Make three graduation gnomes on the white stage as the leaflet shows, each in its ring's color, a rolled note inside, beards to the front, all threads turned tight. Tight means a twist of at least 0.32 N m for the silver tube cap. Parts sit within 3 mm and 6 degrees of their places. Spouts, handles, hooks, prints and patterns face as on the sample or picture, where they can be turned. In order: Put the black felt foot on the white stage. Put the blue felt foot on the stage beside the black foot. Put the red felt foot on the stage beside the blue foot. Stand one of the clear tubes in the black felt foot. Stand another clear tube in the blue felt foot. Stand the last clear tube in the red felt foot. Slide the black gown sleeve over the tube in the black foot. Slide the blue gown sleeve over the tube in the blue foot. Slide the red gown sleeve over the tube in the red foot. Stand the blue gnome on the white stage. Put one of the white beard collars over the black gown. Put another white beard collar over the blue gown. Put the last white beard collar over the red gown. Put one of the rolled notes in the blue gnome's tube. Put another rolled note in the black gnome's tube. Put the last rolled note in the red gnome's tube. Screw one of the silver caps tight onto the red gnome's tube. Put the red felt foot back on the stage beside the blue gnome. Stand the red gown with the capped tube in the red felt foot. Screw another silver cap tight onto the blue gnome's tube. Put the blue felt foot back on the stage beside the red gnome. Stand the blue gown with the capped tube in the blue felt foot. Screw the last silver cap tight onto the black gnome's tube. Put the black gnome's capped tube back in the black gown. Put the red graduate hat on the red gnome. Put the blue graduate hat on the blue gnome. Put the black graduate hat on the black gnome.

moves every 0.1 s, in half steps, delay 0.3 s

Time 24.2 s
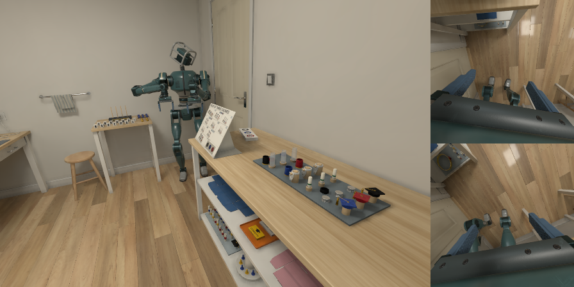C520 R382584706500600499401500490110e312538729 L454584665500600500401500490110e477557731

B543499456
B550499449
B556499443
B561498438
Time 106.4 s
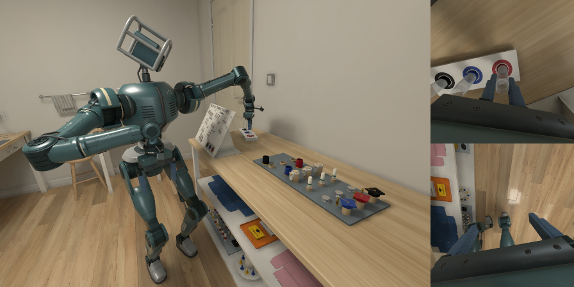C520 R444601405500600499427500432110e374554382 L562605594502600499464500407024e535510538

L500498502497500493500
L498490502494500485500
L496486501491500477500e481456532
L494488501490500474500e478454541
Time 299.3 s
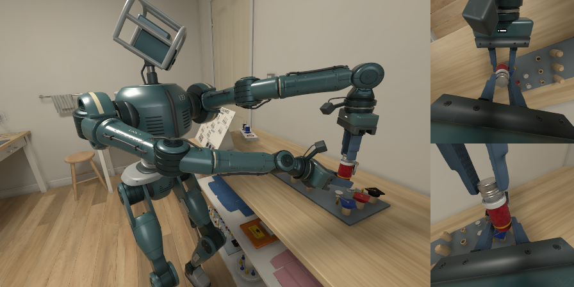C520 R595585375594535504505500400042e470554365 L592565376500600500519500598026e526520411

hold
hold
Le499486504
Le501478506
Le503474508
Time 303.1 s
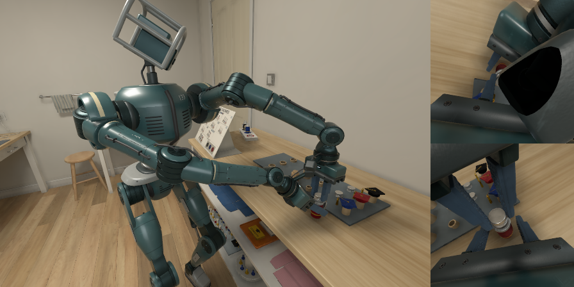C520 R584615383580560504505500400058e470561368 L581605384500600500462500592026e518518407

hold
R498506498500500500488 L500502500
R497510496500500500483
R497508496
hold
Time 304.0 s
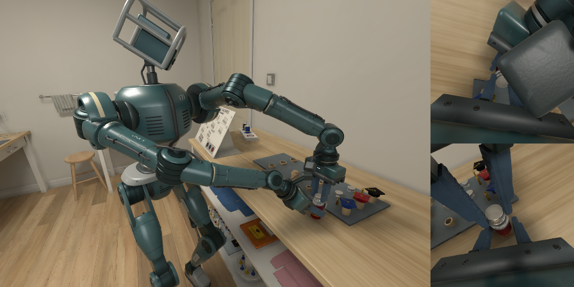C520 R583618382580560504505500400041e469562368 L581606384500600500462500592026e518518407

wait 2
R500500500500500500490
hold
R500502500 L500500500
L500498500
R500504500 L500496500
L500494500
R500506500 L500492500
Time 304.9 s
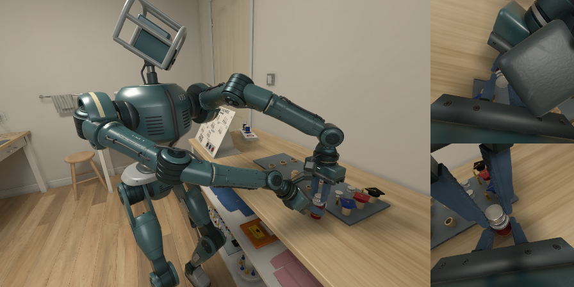C520 R583618382580560504505500400034e469562368 L581606384500600500462500592026e518518407

L502492500
L502492500
R500508500 L500492500
hold
hold
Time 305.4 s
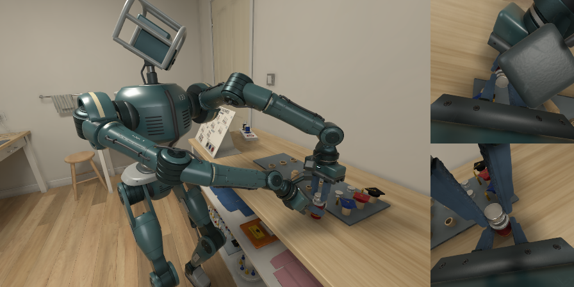C520 R583618382580559504505500400034e469562368 L581605384500600500462500592026e517518407

hold
R500506500 L500492500e503490504
R500504500 L500484500
R500502500 L500476500
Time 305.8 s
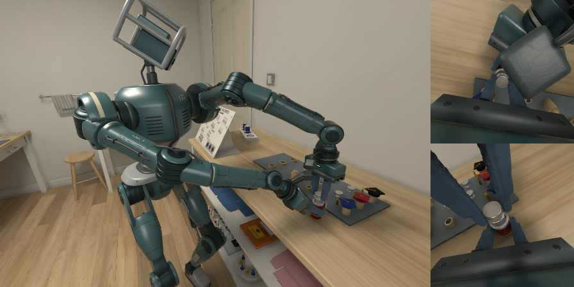C520 R583618382580559504505500400034e469562368 L581604384500600500462500592026e517517407

R500500500 L500470500
R500496500 L500468500
R500494500 L500470500
R499494504 L499476504
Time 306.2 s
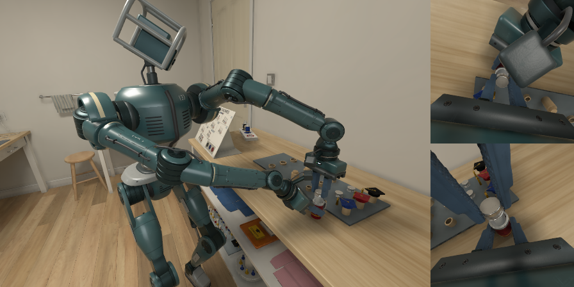C520 R583618382580559504505500400034e469562368 L581601384500600500462500592026e517515407

R497494510 L497484510
R496496518 L496492518
R495498526 L495496526
R494500533 L492500531
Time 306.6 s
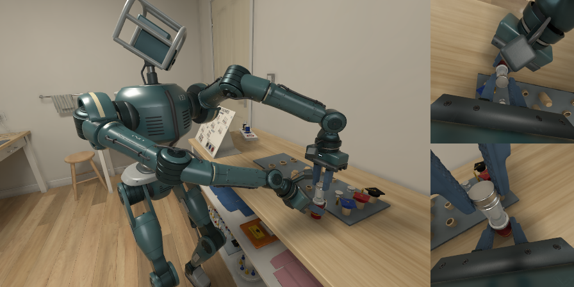C520 R583617383580560504505500400034e469562368 L581594385500600500462500592026e515512408

R491500535 L491502535
R491502535 L491502535
R492506533 L492506533e497484506
R494512530e496518512 L492512527
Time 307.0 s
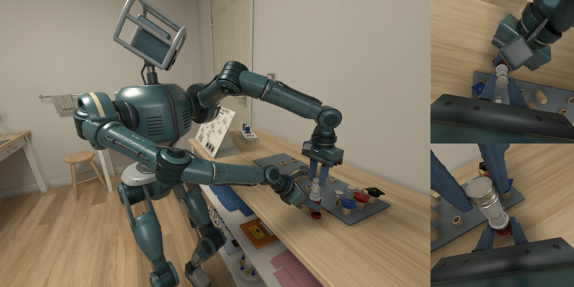C520 R582616388580560504505500400034e469562368 L580593390500600500462500592026e514509408

R495516522 L495516522
R496518514 L498518514
R499516506 L499516508
R500512502 L499512504
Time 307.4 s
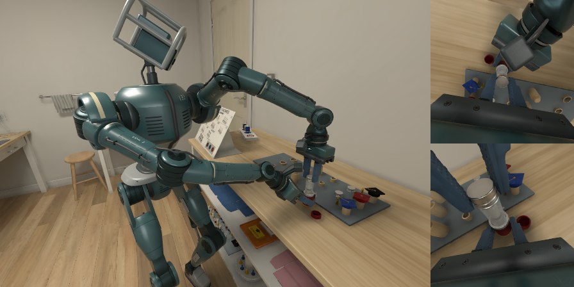C520 R581617395580560504505500400034e469564369 L578595397500600500462500592026e513506409

R500506500500500500512 L500508500
hold
hold
hold
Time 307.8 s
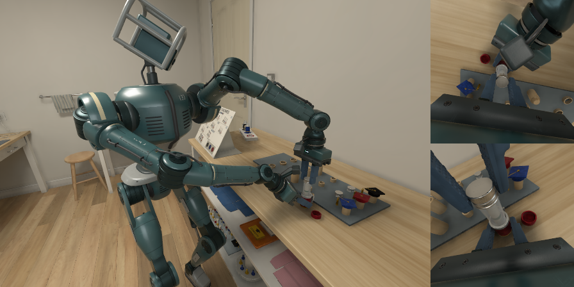C520 R580621397580560504505500400034e469567371 L578598399500600500462500592026e513507409

hold
R500494500500500498500
R500486500501500494500
R500472498501500490500
R500462498502500488500
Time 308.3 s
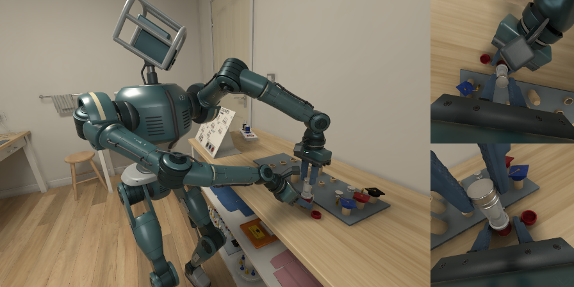C520 R580621397580560504505500400046e469567371 L578598399500600500462500592026e513507409

R502458500500500486500
R502464498500500486500
R500474500501500490500
R500484500501500494500
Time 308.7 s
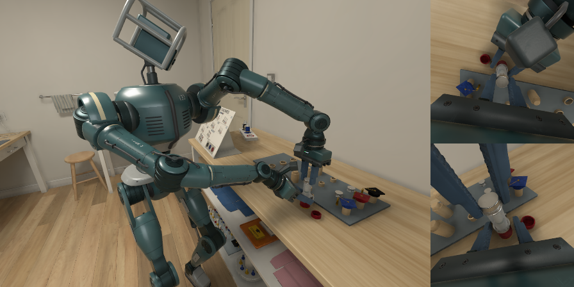C520 R580615397584554504505500400046e467567368 L578598399500600500462500592026e513507409

hold
hold
hold
hold
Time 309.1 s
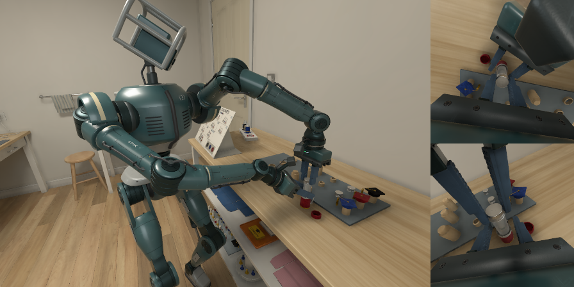C520 R580610397588548504505500400046e465568365 L578598399500600500462500592026e513507409

R498500502500500500490
R498500502500500500473
hold
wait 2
R500500500
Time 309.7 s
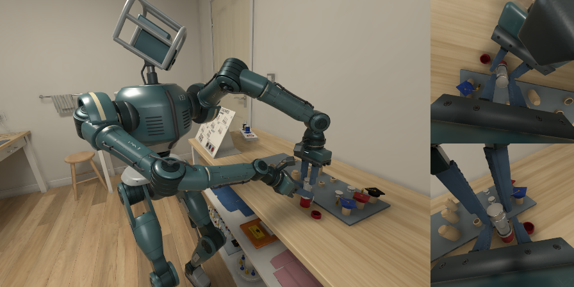C520 R580610397588548504505500400037e465568365 L578598399500600500462500592026e513507409

hold
R500500500502500500492
hold
L500500500500500500510
L500500500500500500509
hold
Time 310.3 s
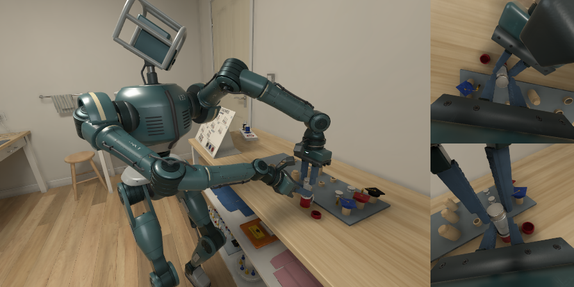C520 R580610397588548504505500400025e465568365 L578598399500600501462499592026e513507409

hold
L500500500498494500500
L500500500500466500500
L502500500500434500500e495508495
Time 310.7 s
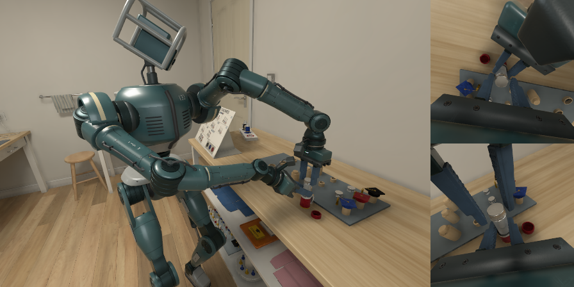C520 R580610397588548505505500400024e465568365 L578598399500600501462499592035e513508408

L500502500500406500500e498504498
L500502502500390500500e500500500
L500500500502382500500e500502498
L500500500502380500500e500500500
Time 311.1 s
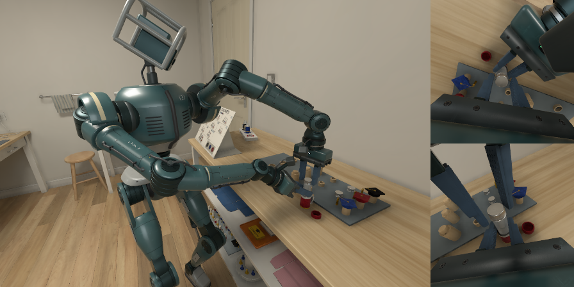C520 R580610397588548505505500400024e465568365 L578598399500600500441500580035e513509408

L500500500500382500500e500500500
L500500500500382500500e500500500
L500500500500382500500e500500500
L498500500500384500500e500500500
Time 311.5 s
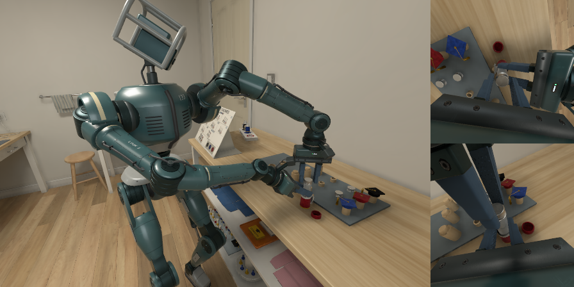C520 R580610397588548505505500400024e465568365 L578599399500600501400500509035e513509408

L500500500500396500500e500500500
L500500500500414500500e500500500
L500500500500450500500
L500500500500482500481
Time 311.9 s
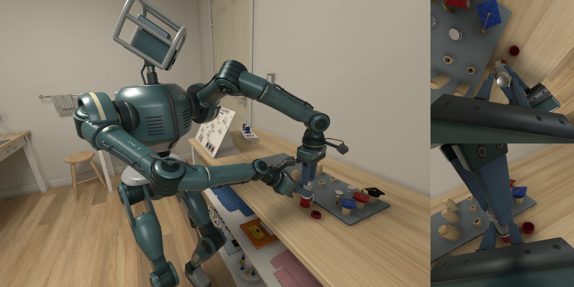C520 R580610397588548505505500400024e465568365 L578599399500600500428500430035e512509408

hold
hold
hold
L500500500500506500500
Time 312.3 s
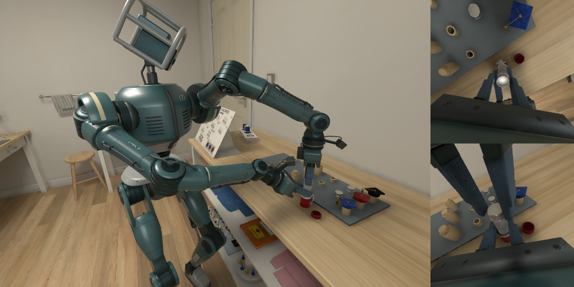C520 R580610397588548505505500400024e465568365 L578599399500600500462500408035e512509408

L500500500500532500500
L500500500500562500500e511486509
L500500500500588500500
L500500502500602500500e516480516
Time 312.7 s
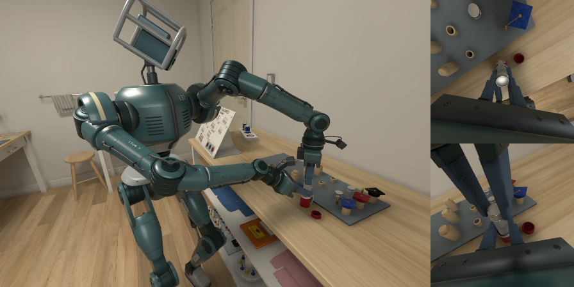C520 R580610397588548505505500400024e465568365 L578599399500600500460500408026e512509408

L500500502500610500500
L500500502500612500500e518478518
R500498500500498500500 L500498500500614500500
L502500500500614500500e511488511
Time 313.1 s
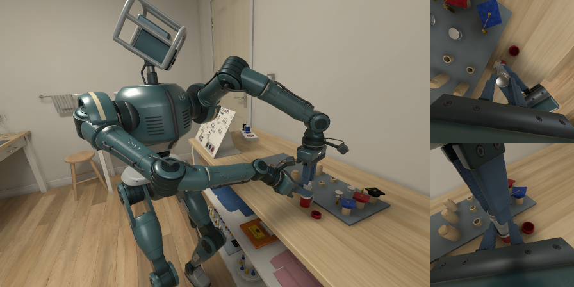C520 R580610397588548504504500400024e465568365 L578599399500600500416500445026e515506410

L500500498498614500500e504498502
L498500498500614502500e502500500
L498500500500614502500e502500500
L500500500498612500500e502500500
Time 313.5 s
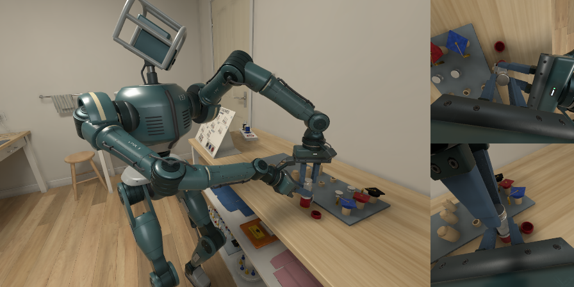C520 R580610397588548503503500400025e465568366 L578599399500600501402500522026e518502413

L500500500498600500500
R500500502 L498500500500584500500e500500500
L500500500500550500500
hold
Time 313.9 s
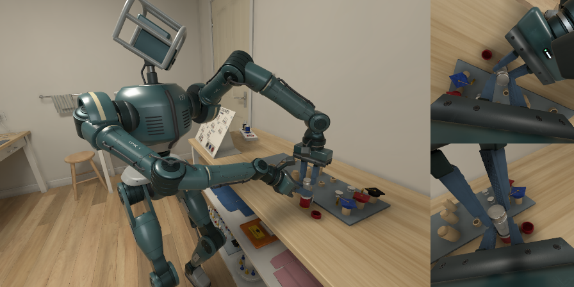C520 R580610397588548503503500400025e465568366 L578599399500600500448500586027e518502413

hold
hold
hold
hold
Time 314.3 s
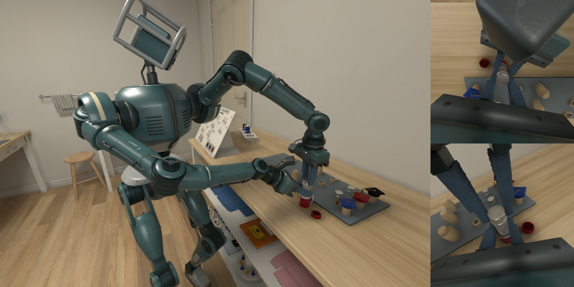C520 R580610397588548503503500400025e465568366 L578599399500600500484500599026e518502413

R498500500
hold
hold
R498500500500498498518
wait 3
R500500500500498500506
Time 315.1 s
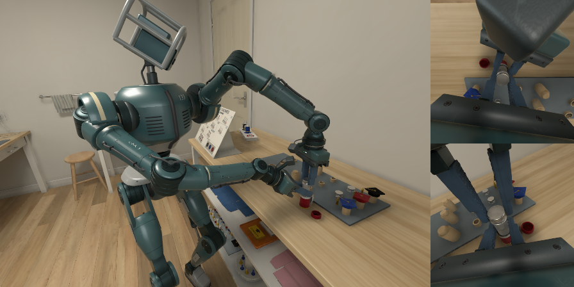C520 R580610397588548503504499400031e465568366 L578599399500600500485500599026e518502413

R492496501500492500500
R484490500500486498500 L500502500
R472482498502478496500 L500504500
R462476495503470494500 L500508500
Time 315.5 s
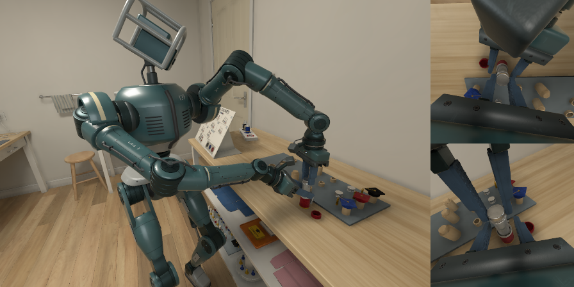C520 R580609397588548505505500400048e465568365 L578599399500600500485500599026e518502413

R455470488503466492500 L500516500
R454466484503464492500 L500524500
R452464480501464494500 L500528500
R453462472501466494500 L500526500
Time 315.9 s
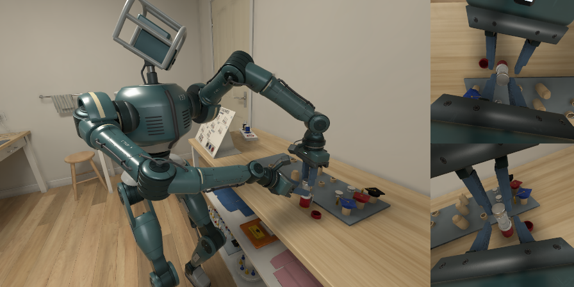C520 R573605396587545521523501403048e461564356 L578600399500600500485500599026e518502413

R454460464502472496500 L500520500
R455460460502480496500 L500514500500500500515
R459462458500490498500 L500508500
R463466457 L500500500500498500515
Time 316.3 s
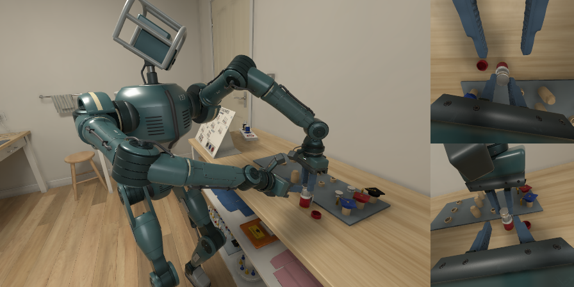C520 R563597391581540542546500411048e456547343 L578605399500600500485500599026e520505412

R471468460 L500480498500484500500
R474472464 L501464496500464498500
R481478473 L504466486500440498500
R486486480 L507480475500424500500
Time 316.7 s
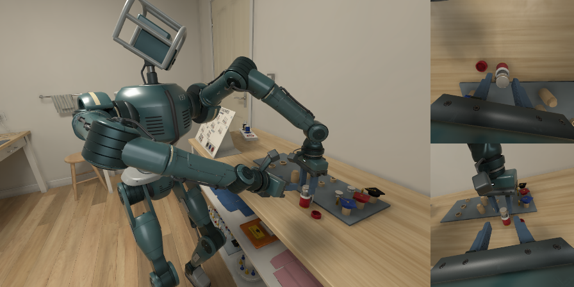C520 R554589382579539548552500414048e450534337 L578606399499600500483500599043e520507412

R495494489 L511494465500414502500
L511500461500412500503
L511504459502412500500e502536488
L511508461500414500500e507534491
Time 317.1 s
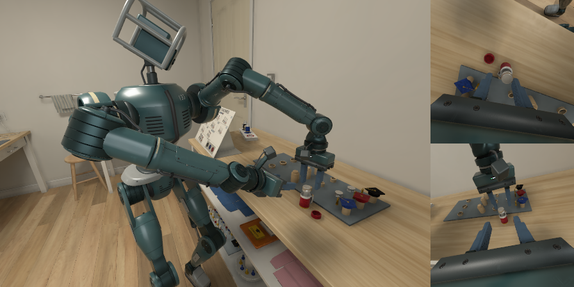C520 R551585377579539548552500414048e445528334 L579600395500600500441500581043e516507410

R500500500 L510522471500432500500e511534493
L507540481500454500500
L503560490500476500500
L502568498
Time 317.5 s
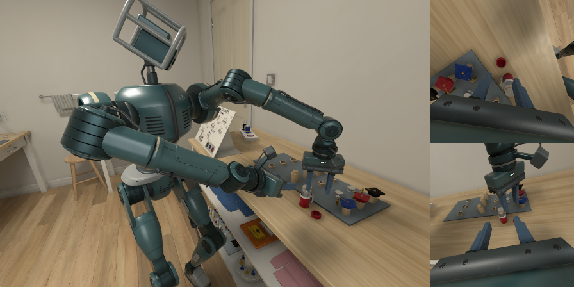C520 R551585377579539548552500414048e445527334 L581602387500600500405500530046e516515407

L500558500
L500540502
L500520500
hold
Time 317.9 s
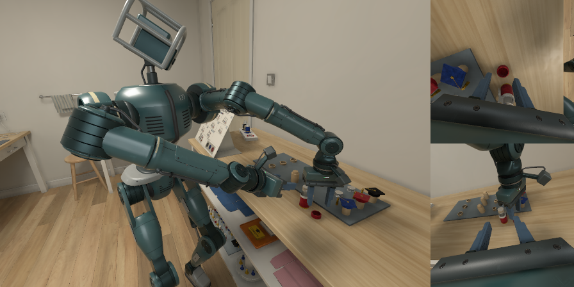C520 R551585377579539548552500414048e445527334 L582614385500600501401499516046e519524406

hold
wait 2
L498510498
L496520498
L498524498
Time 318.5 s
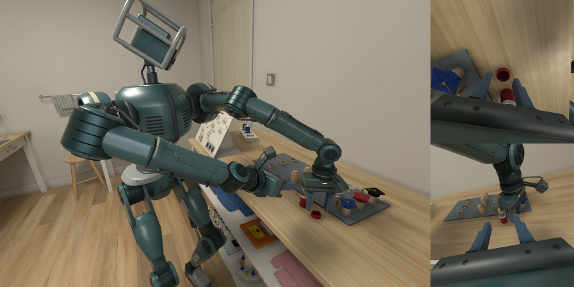C520 R551585377579539548552500414048e445527334 L582618385500600500401500516046e520527406

L500520498
hold
hold
L500500500
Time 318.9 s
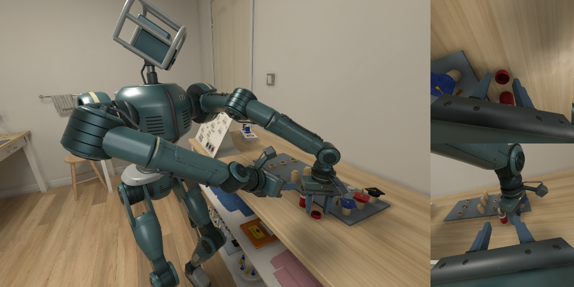C520 R551585377579539548552500414048e445527334 L581621384500600500401500516046e520529406

L500500500500500500481
hold
hold
hold
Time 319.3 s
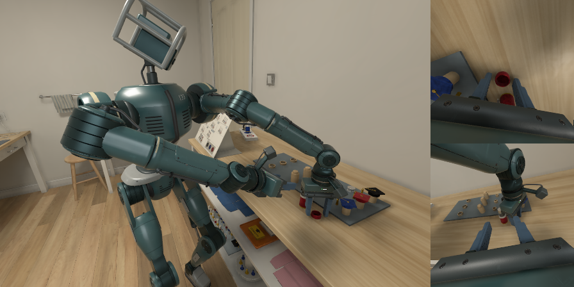C520 R551585377579539548552500414048e445527334 L581623384500600500401500516045e520530406

L500502500
hold
hold
hold
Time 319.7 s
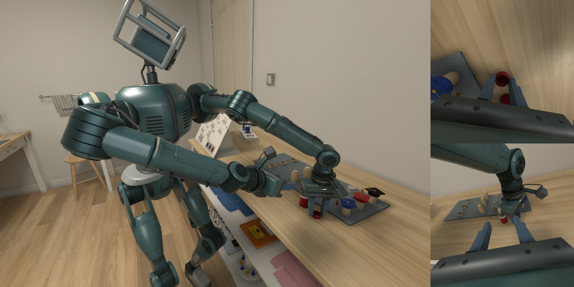C520 R551585377579539548552500414048e445527334 L581622384500600500401500516028e520530406

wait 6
L500472502e494476501
L499440506e488450502
L498408514500498500500
L497394526500496500500
L496390548500496500500
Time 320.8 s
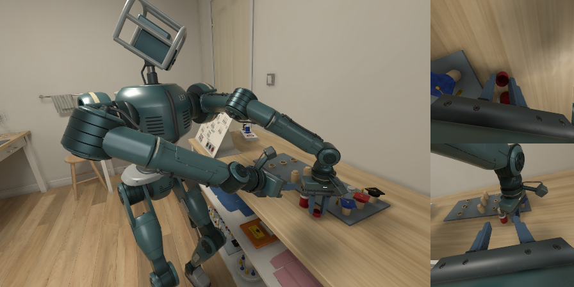C520 R551585377579539548552500414048e445527334 L581619385500600500401500516027e520529406

L491396567500496500500e472418517
L491414590500494502500e486410532
L489432605500494502500e493418537
L489454618502494502500e495434536
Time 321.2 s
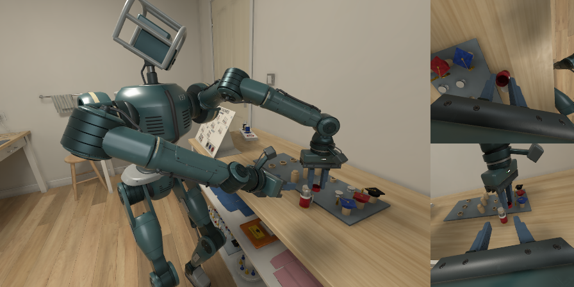C520 R551585377579539548552500415048e445527334 L581597393501600500401501513027e514514406

L488470624502494500500e500448532
L488486627502492500500e510458534
L488496627500492500500e519464537
L488504627500492500500e528474534
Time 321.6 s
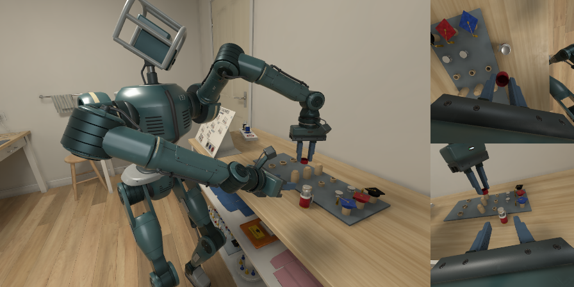C520 R551585377579539548552500415048e445527334 L578583415500600500400500509027e511497413

L487510629502492500500e536482535
L487514629502492500500
L490516628502492500500
L490518628502492500500
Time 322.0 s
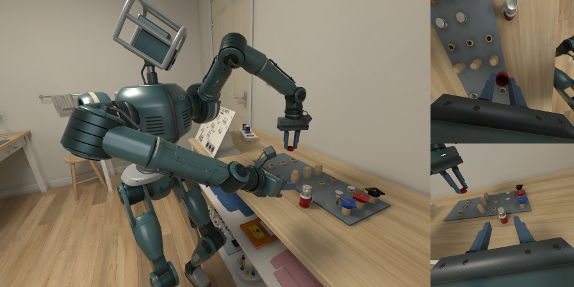C520 R551585377579539548552500415048e445527334 L576583443500600499400500503027e515489421

L488518627502492500500
L488518627500492500500e560488580
L488518625500492500500e557488594
L488518625502492500500e552492601
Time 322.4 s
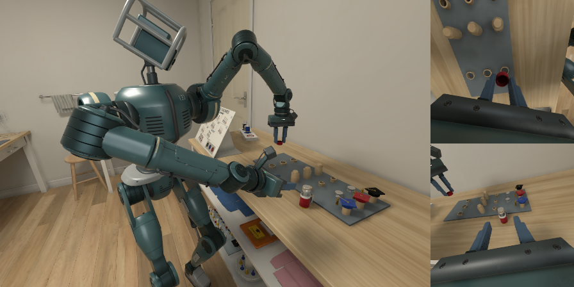C520 R551585377579539548552500414048e445527334 L574586470500600500400500497027e526485432

L488518627502492500500e546500601
L488518627502492500500e542510598
L490518628502492500500
L490518628502492500500
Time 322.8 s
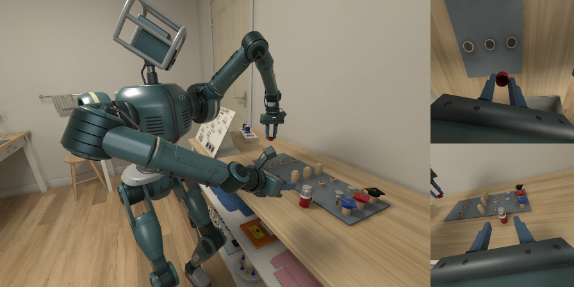C520 R551585377579539548552500414048e445527334 L571590497500600500400500491027e538483452

L488518627502494500500
L488518627504494501500
L490518626506492501500
L490518626508492501500
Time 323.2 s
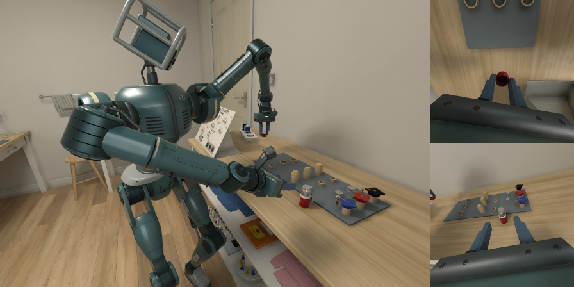C520 R551585377579539548552500414048e445527334 L569594525499600500401499486027e547487473

L488518625510494501500e510546578
L488518627510494499500e504548581
L488518625510494499500e500556579
L490520626510496501500e496564576
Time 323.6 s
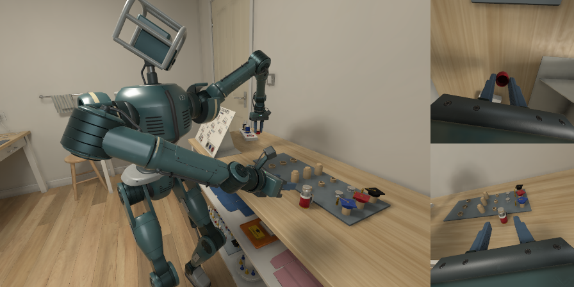C520 R551585377579539548552500414048e445527334 L566598552498600504402499480027e552496491

L490522622508496501500
L491528606508496501500
L494536582508498501500
L498536548
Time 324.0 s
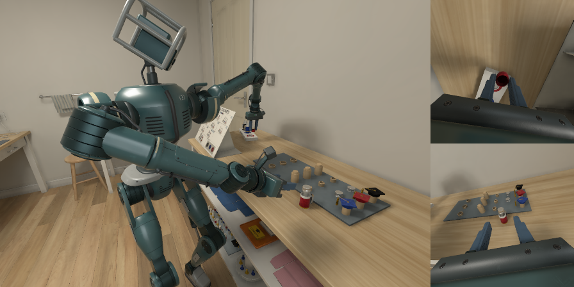C520 R551585377579539548552500414048e445527334 L564602579497599510403499477027e552508508

L502534518504500499500
L501520504
hold
hold
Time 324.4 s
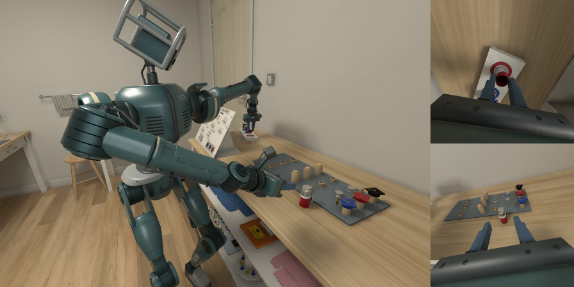C520 R551585377579539548552500414048e445527334 L562609594496599514403499476027e549522520

hold
hold
L502508502
L501514506
L501518504
